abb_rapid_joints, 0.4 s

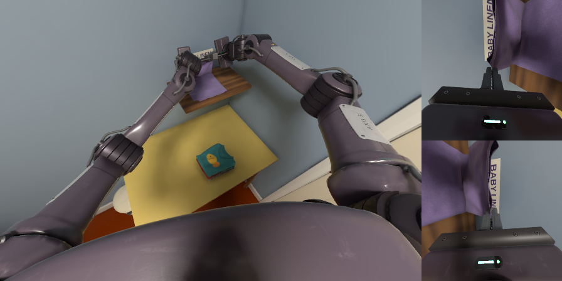R joints 83 28 -80 48 -28 4 -13, 852 -152 491, 79 44 -43, 37 21 90, 2. L joints 61 -3 -51 57 18 -60 -51, 802 -12 493, 90 9 -42, -42 -5 -91, 2. Torso joints 942. Base. Camera 129 -15 840, 54 -10 -84, -18 -98 0
T_ROB_R: MoveAbsJ [83.3,27.6,-79.5,48.1,-27.8,3.8,-12.6], vmax, fine, tool0;
T_ROB_R: g_MoveTo 2.2;
T_ROB_L: MoveAbsJ [60.8,-3.3,-50.8,57.2,17.6,-59.9,-51.4], vmax, fine, tool0;
T_ROB_L: g_MoveTo 2.1;
Set_torso [941.8];
Set_base [0.0,0.0,0.0];

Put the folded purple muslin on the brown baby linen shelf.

T_ROB_R: MoveAbsJ [82.0,33.3,-81.2,56.7,-26.7,2.3,-10.5], vmax, fine, tool0;
T_ROB_R: g_MoveTo 0.3;
T_ROB_L: MoveAbsJ [60.0,-3.4,-55.9,59.5,23.1,-65.0,-50.3], vmax, fine, tool0;
T_ROB_L: g_MoveTo 0.0;
Set_base [0.0,-0.1,0.0];
